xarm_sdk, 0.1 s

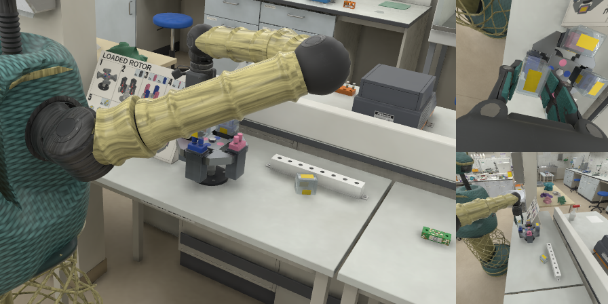R 524 -129 235, 0 0 -100, 98 21 0, 46. Base. Camera -518 -1110 881, 68 56 -46, 66 -74 7
arm.set_servo_cartesian([523.9, -128.8, 235.1, 179.8, -0.1, 101.9])
arm.set_gripper_position(352)
base.move(0.0, 0.0, 0.0)

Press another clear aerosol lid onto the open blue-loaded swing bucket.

arm.set_servo_cartesian([523.9, -128.3, 235.2, 179.8, 0.1, 101.9])
arm.set_gripper_position(285)
base.move(-0.2, 0.0, 0.0)
